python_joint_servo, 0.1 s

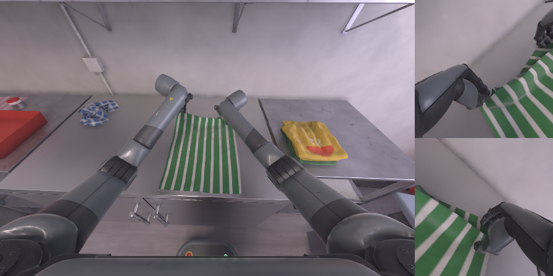R joints 48 12 -27 59 14 -66 32, 750 -112 17, -1 0 -100, 100 1 -1, 44, tips 17 18 124, 26 78 125, 6 77 125, -15 78 121. L joints 47 18 -24 75 20 -78 26, 728 132 92, -1 1 -100, -100 9 2, 0, tips 14 -42 122, 24 -51 125, 6 -55 124, -13 -48 121. Torso joints 672. Base. Head 0 49. Camera 128 0 554, 66 0 -75, 0 -100 0
right.servo_j([0.845, 0.210, -0.474, 1.037, 0.246, -1.144, 0.564])
right.gripper.move(0.044)
right.move_thumb(0.017, 0.018, 0.124)
right.move_index(0.026, 0.078, 0.125)
right.move_middle(0.006, 0.077, 0.125)
right.move_ring(-0.015, 0.078, 0.121)
left.servo_j([0.819, 0.312, -0.415, 1.315, 0.342, -1.353, 0.462])
left.gripper.move(0.000)
left.move_thumb(0.014, -0.042, 0.122)
left.move_index(0.024, -0.051, 0.125)
left.move_middle(0.006, -0.055, 0.124)
left.move_ring(-0.013, -0.048, 0.121)
torso.move(0.672)
base.move(0.000, 0.000, 0.000)
head.move(0.000, 0.849)

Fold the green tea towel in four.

right.servo_j([0.845, 0.209, -0.474, 1.032, 0.252, -1.149, 0.560])
right.gripper.move(0.035)
right.move_thumb(0.017, 0.022, 0.124)
right.move_index(0.026, 0.073, 0.125)
right.move_middle(0.006, 0.072, 0.125)
right.move_ring(-0.015, 0.072, 0.121)
left.servo_j([0.822, 0.311, -0.415, 1.311, 0.343, -1.352, 0.461])
left.move_thumb(0.021, -0.072, 0.106)
left.move_index(0.022, -0.029, 0.114)
left.move_middle(0.006, -0.046, 0.120)
base.move(0.000, 0.000, 0.001)
head.move(-0.002, 0.849)
